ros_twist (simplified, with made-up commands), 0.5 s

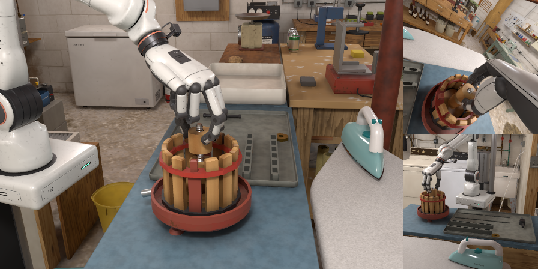R 632 -58 209, 8 -1 -100, 95 -30 8, 41, tips 22 34 177, 34 98 178, 9 95 177, -14 61 79, -31 59 72. Base. Camera 941 -816 538, -34 86 -38, 93 36 -2

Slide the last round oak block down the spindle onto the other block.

twist: {linear: {x: 0.000, y: -0.001, z: -0.045}, angular: {x: 0.00, y: 0.00, z: 0.00}}
gripper: {position: 0.026}
thumb: {thumb_x: -0.002, thumb_y: 0.000, thumb_z: 0.000}
index: {index_x: 0.000, index_y: 0.000, index_z: 0.000}
middle: {middle_x: 0.000, middle_y: 0.000, middle_z: 0.000}
ring: {ring_x: 0.000, ring_y: 0.000, ring_z: 0.000}
little: {little_x: 0.000, little_y: 0.000, little_z: 0.000}
cmd_vel: {linear: {x: 0.000, y: 0.000}, angular: {z: 0.000}}
